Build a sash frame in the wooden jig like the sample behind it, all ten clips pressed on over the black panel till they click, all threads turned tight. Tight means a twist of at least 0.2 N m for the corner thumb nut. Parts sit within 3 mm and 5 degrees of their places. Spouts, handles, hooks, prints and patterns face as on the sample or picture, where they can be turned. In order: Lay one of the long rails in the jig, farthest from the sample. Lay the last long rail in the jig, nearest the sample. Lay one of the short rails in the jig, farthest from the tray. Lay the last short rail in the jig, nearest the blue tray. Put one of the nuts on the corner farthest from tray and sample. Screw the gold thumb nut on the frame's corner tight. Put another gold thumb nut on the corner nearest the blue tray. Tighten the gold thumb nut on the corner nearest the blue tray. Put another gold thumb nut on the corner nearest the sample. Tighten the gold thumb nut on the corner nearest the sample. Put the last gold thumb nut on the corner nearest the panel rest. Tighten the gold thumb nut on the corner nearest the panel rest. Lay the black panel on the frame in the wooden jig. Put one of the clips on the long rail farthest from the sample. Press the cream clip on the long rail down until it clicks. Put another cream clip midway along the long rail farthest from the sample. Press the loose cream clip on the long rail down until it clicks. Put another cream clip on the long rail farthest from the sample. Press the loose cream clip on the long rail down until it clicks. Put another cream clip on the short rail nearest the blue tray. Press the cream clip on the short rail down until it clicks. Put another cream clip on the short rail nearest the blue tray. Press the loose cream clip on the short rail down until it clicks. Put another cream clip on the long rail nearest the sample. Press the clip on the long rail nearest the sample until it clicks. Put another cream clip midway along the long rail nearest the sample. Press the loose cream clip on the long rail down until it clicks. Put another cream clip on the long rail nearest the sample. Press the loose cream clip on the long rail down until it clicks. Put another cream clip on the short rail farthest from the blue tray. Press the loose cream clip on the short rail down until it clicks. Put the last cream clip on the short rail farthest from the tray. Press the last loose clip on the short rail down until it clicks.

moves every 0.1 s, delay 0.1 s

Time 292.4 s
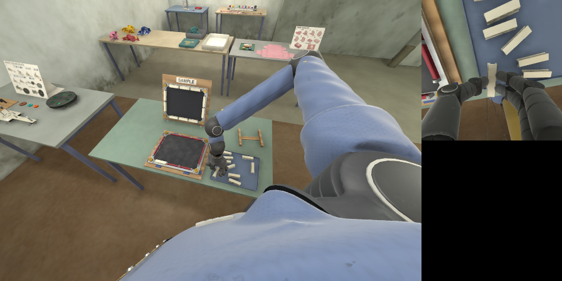C553 R503700344503600498583497444012t500483676i515517678m485517678e587566390

R445487510499529500500
R442493511499531500500
R441497510500532500500
R441499509501532500500e454508505
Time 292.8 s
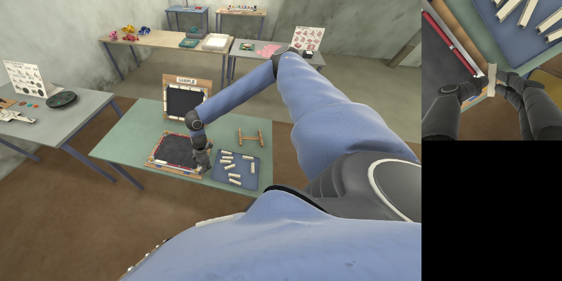C553 R480697349502600496551496414012t500483676i515517678m485517678e567566394

R440499509501532501500e455509502
R440500510500532501500e457510500
R441501510500532501500e460510499
R445504510501530501500
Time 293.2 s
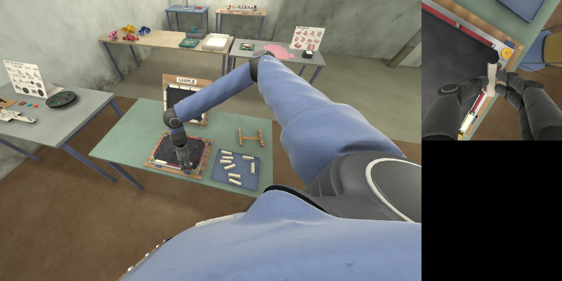C553 R455697354500600496506496400012t500483676i515517678m485517678e547570394

R451506508501527501500
R464506505501520500500
R477503503501513501500
R489501501501506501500
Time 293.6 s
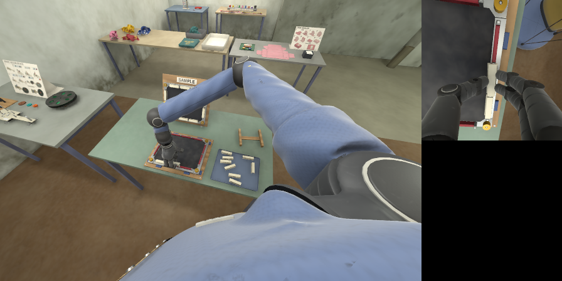C553 R439700357499600497475497403012t500483676i515517678m485517678e535575393

hold
hold
hold
R500502498
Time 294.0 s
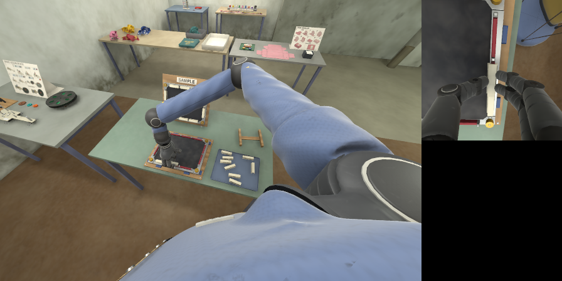C553 R438700358499600497474497404012t500483676i515517678m485517678e534575393

R499505497
R499509497
R500511498
R500510499
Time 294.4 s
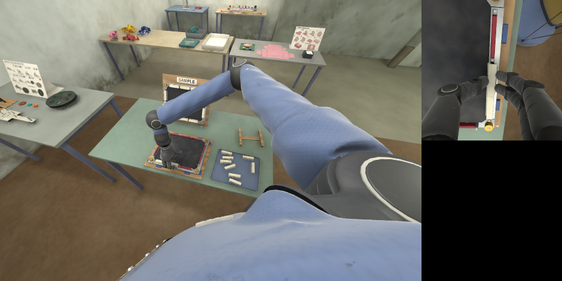C553 R438704357499600497474497404012t500483676i515517678m485517678e534578392

R500506499t500508497i500493497m500494498
Rt500503499i500498499m500498499
Rt500499500i500501500m500501500
Rt500498500i500502500m500502500
R500498498t500497500i500503500m500503500
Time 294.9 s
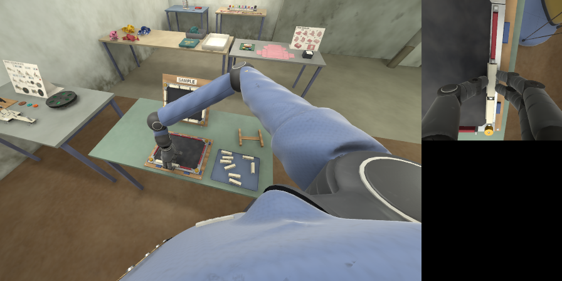C553 R438705357499600498474497404015t500481676i515518678m485518678e534579392

R500492498
R499486496m500501500
R497487489501499500500t500498500i500501500m500501500
R495493482502499499500i500501500
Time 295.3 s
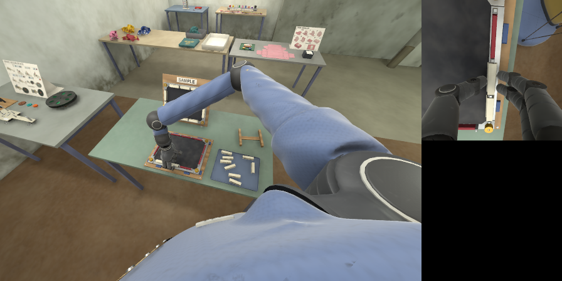C553 R438702356499600498474497404019t500479676i515521678m485521678e533577392

R495503485502499499500e486501498
R497511491
R499514496
R499517496t500500501
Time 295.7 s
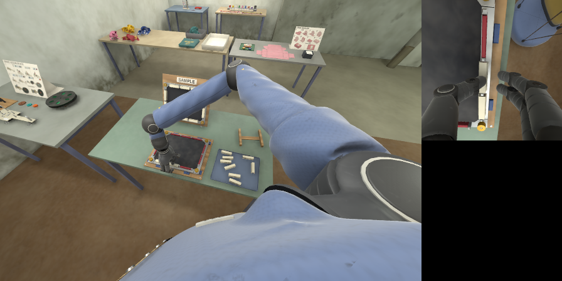C553 R437702352500600501475501403022t500477675i515521678m485521678e529577392

R499517496
Rt500499503
Rt500498504
hold
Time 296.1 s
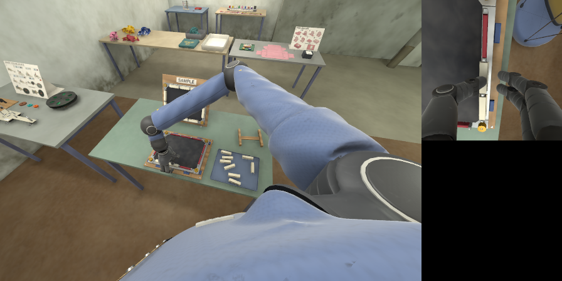C553 R436703353501600503475503403021t500478674i515521678m485521678e526577392

hold
R499511495t500497505
R499505495
R501496496496500501500t500497504
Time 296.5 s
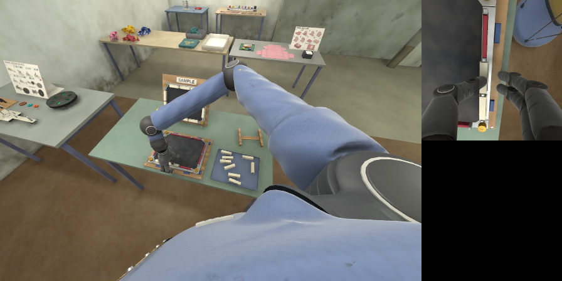C553 R436702353501600503475503403021t500478676i515521678m485521678e526577392

R506486497496502501500t500494503i500503500m500503500e516491504
R519481498497506501500e524475508
R534482499498511501500t500499498e532473508
R549491499499515501500t500501497e549487507
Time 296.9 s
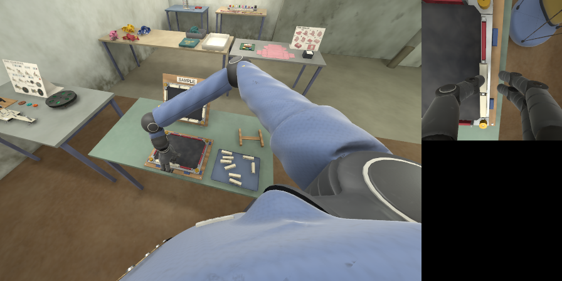C553 R443697352500600500469500405029t500472680i515524678m485524678e535569394

R559497501499518501500e562498504
R563500502499520500500
R563500502499521500500
R562500501499520500500
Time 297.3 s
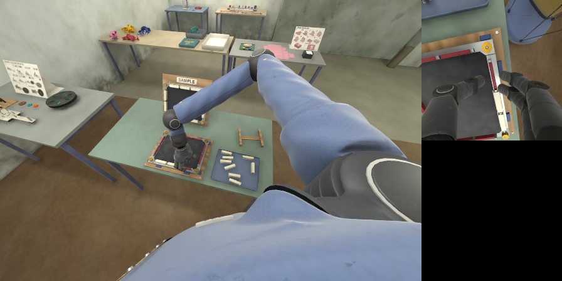C553 R467696352499600500444499417028t500474677i515524678m485524678e562569394

R563500500499520499500e569500490
R564500500499520499500e570497486
R562500500499520500500e575498481
R558500501500519500500e574505476
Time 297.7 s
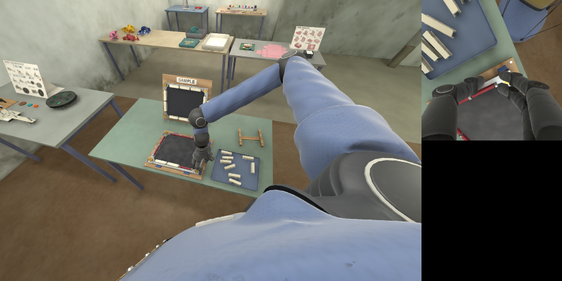C553 R494696352498600499422498437028t500474677i515524678m485524678e592568388

R554499501500517500500
R554499501500517499500
R558500501499519499500
R561500501499520500500e573492458
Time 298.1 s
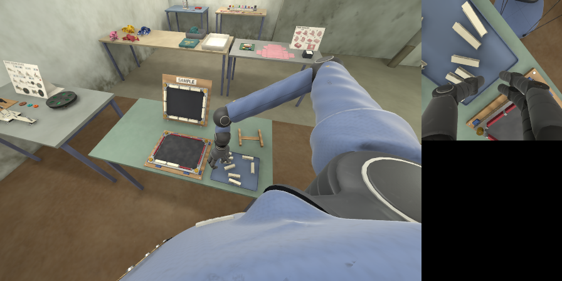C553 R517697353498600499408497460028t500474677i515524678m485524678e619569375

R562499500500520500500e572489454
R562500500500519500500e566489450
R561502501500520500500e563490446
R560505502500519500500e558491444
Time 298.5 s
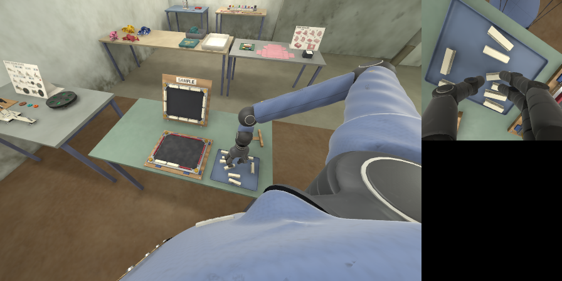C553 R543697353497600499401497488028t500474677i515524678m485524678e647564354

R557510501501518500500e550492446
R547513500501515500500
R533511500500511500500
R519506500500506500500
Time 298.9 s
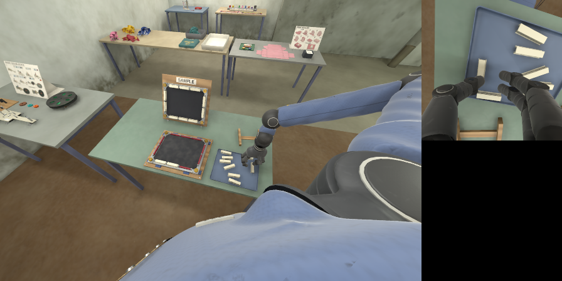C553 R565702354496600500401496513028t500474677i515524678m485524678e662562337

hold
R501499499
R499499499
hold
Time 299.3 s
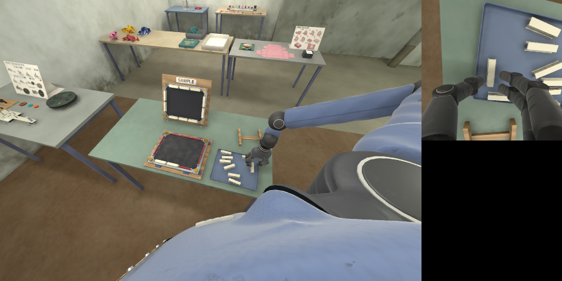C553 R568703354496600500401496516028t500474677i515524678m485524678e664561334

R499501498500501499500t500502500i500499500
R499506497t500506498i500496499m500497499
R498512496t500502499i500499500m500499500
R499516496501501500500t500505498i500496499m500496499
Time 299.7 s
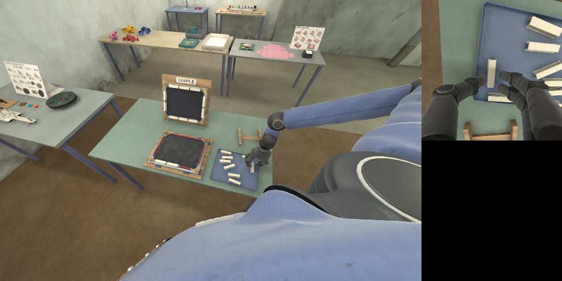C553 R568705354497600500401497517023t500477676i515522678m485523677e662563336

R499515497t500500501i500500501m500501500
R499512497t500504499i500497499m500498499
R499506499500500500500t500502501i500496500m500497501
R500502499t500503501i500496500m500497501
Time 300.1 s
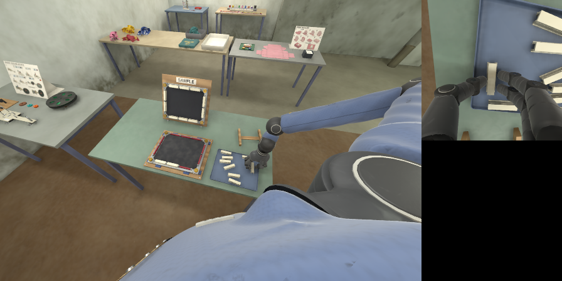C553 R568711353497600501402497518019t500480675i515520677m485522677e661565338

R500500499t500502501i500497501m500497501
R500500498t500499500i500501500m500496500
Rt500501500i500499500m500499500
Rt500506498i500496498m500496498
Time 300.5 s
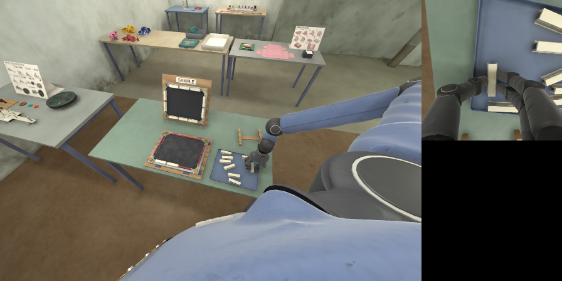C553 R568712353497600501402497518015t500481676i515519678m485519678e661565338

Rt500510496i500492497m500494497
Rt500511496i500491497m500492497
hold
R499497499
R499493499
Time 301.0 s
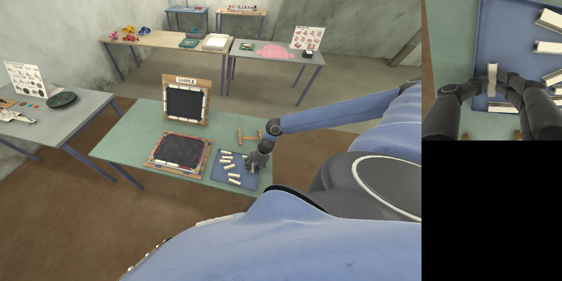C553 R568712353497600501402497518012t500483676i515517677m485518677e661565338

R496485498500499500500
R489476498500496500500
R476471499500492500500e491494512
R461471499500486499500
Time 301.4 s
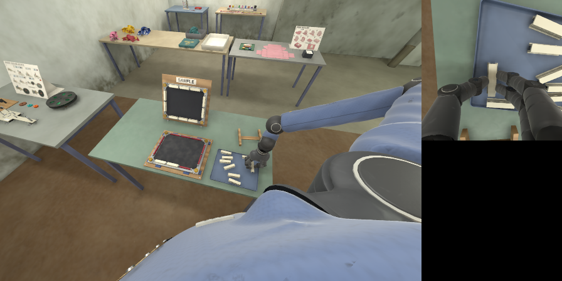C553 R565705353496600501401496514012t500483676i515517678m485518677e660563339

R449476499500481499500
R441485499500478499500
R438492497500477500500e447506550
R437496497500477500500
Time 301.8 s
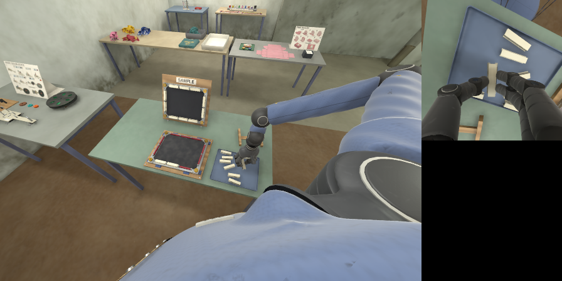C553 R544697353497600500401497485012t500483676i515517678m485518677e641565360

R436497497500476500500
R436499497500476500500
R435499497500476500500e434508537
R435499497500476501500e432503532
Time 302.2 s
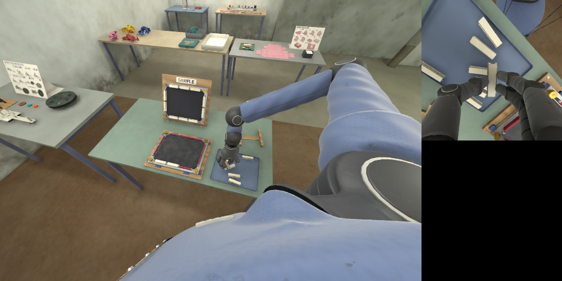C553 R517697353498600499412497452012t500483676i515517678m485518677e612569379

R436498498501476501500
R437499498501476500500
R437500497500476500500
R436500497500476501500e435503514
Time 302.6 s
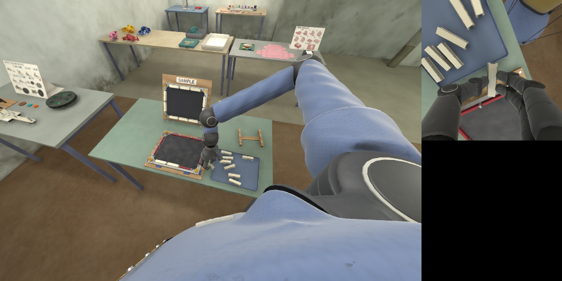C553 R491697353498600498435497424012t500483676i515517678m485518677e582571390

R439502498500477501500e437501510
R442504498501478501500
R450505498501481501500
R466505498500487501500
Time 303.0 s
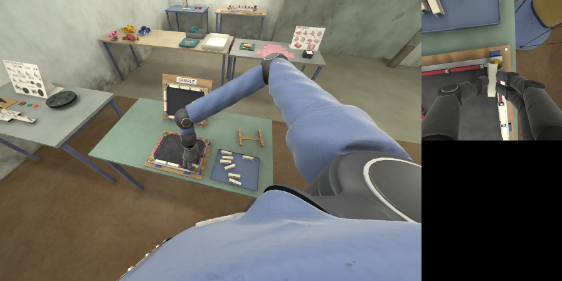C553 R466699353498600497464497407012t500483676i515517678m485518677e557572394

R481503498500493501500
R493501498
R498499498501499500500
hold
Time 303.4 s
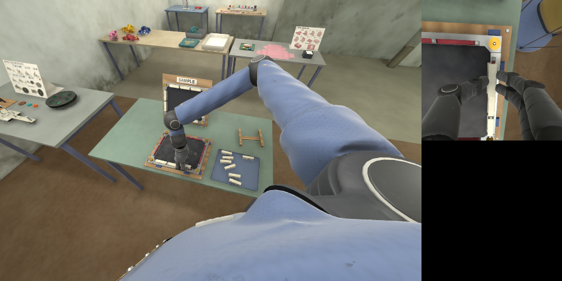C553 R459700353498600497473497404012t500483676i515517678m485518677e552573394

hold
R499501498
R499504498499500501500
R499509498
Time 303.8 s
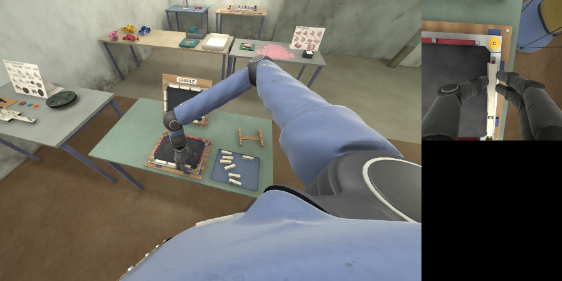C553 R458701352498600497473497404012t500483676i515517678m485518677e552574394

R500512498
R500510498
R499506498500500500500t500507497i500494498m500494498
R499502499t500502499i500498499m500498499
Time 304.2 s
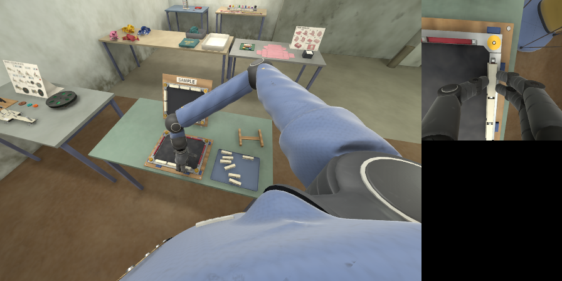C553 R458705352498600496473496404012t500483676i515517678m485518678e552577393

R499500499t500499500i500501500m500501500
Rt500498500i500502500m500502500
Rt500497500i500503500m500503500
Rt500498500i500502500m500502500
hold
R500498498m500499500
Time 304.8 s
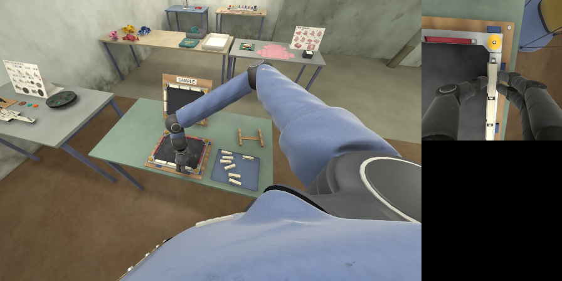C553 R458706352498600496473496404018t500481675i515521678m485521678e552577393

R500497498t500498501
R499491498t500498501
R499486496t500498500m500501500e497490501
R497487489502499499500t500498500i500501500
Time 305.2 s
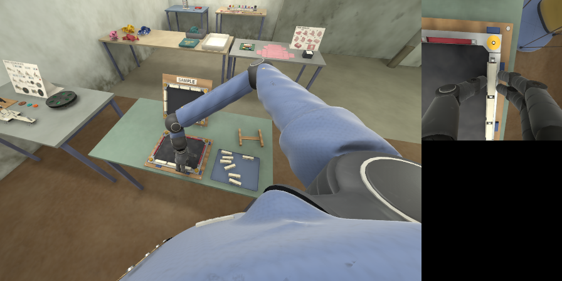C553 R458703351497600496473496404020t500479676i515521678m485521678e552575394

R495492482503498498500
R496502484
R497510490501499499500
R500515496501500499500
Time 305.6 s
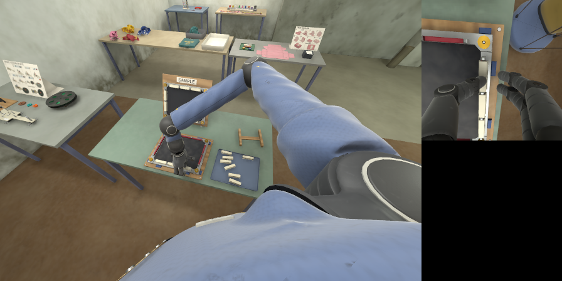C553 R457702347499600500475500403022t500477676i515522678m485522678e545575394

R500517497t500499501
R500516496
R500515495t500497504
hold
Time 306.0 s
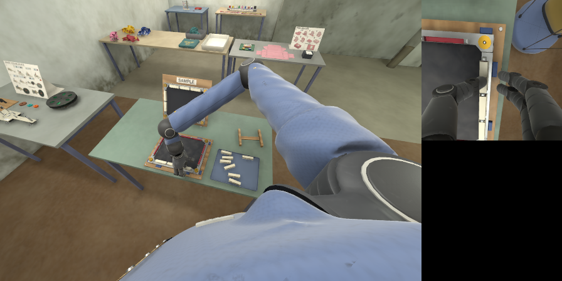C553 R456703348501600503475503403021t500479674i515522678m485522678e542576394

Rt500497505
Rt500496505
R500511495t500495505
R500506495t500495505
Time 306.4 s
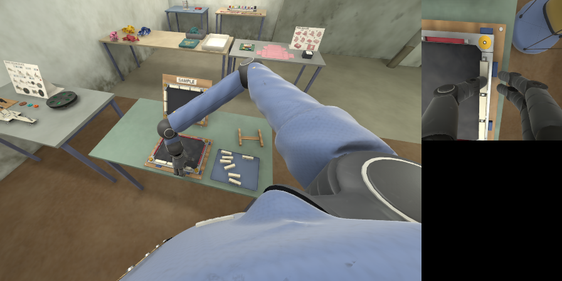C553 R456703348501600504475504403021t500479675i515522678m485522678e541575394

R501496496t500495505
R505487497496499501500t500498502
R517482500497496501500e528486503
R530482502498493501500t500502498e539483503
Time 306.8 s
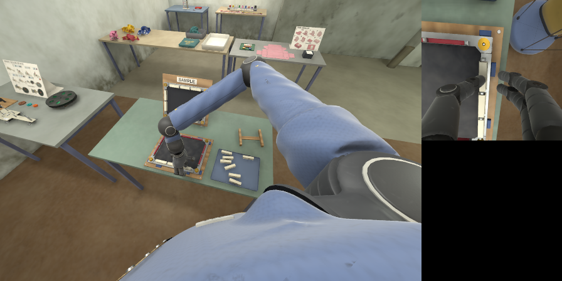C553 R460698346500600500478500403024t500476679i515522678m485522678e548572394

R544489503499490501500t500501498
R554496505499488500500t500501498
R559500506499487500500
R560500506499486499500e567492491
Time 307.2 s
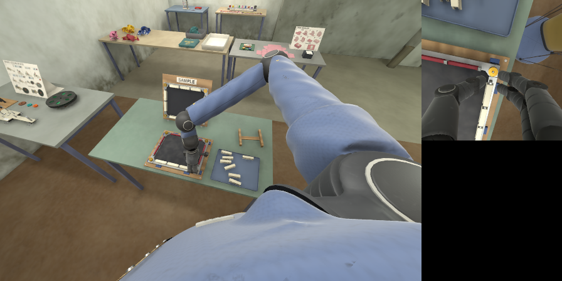C553 R481696349499600499494499400022t500477677i515522678m485522678e571569393

R560500506499486499500e566491487
R558500507499486499500e568490484
R559502506500487499500e568492480
R558504506500487500500
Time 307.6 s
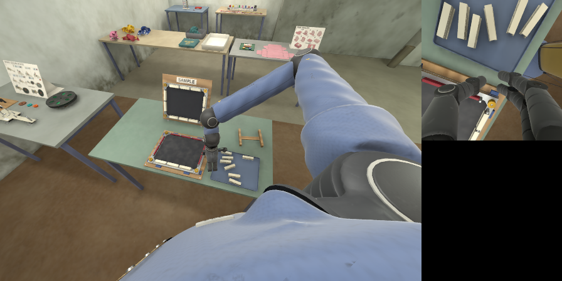C553 R507697351500600498514498401022t500477676i515522678m485522678e599565386

R554510505499488499500
R548513505499489499500
R536512503500492499500
R522508502500495500500e524499486
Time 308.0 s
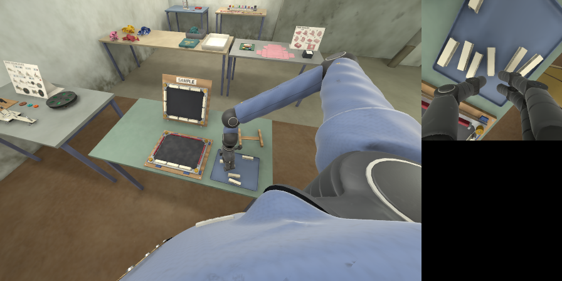C553 R526702353501600496530496405022t500477676i515522678m485522678e619565375

R509504500500497500500
hold
hold
hold
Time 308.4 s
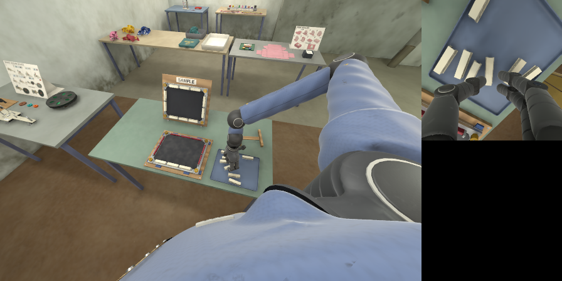C553 R529703354501600496533496406022t500477676i515522678m485522678e622565374

R500504500
R501510502501501499500
R500516502
R499517501
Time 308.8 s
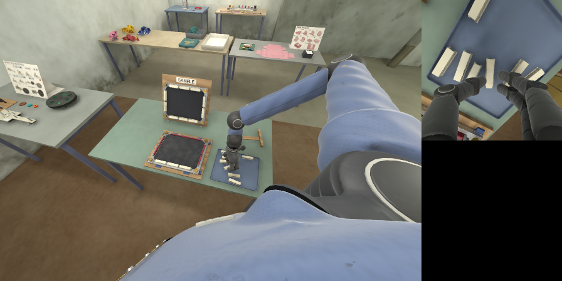C553 R529707355501600497532497405022t500477676i515522678m485522678e621567375

R499514500
R500509499t500504500i500497500m500497500
R500505498i500496500m500496500
Rt500504500
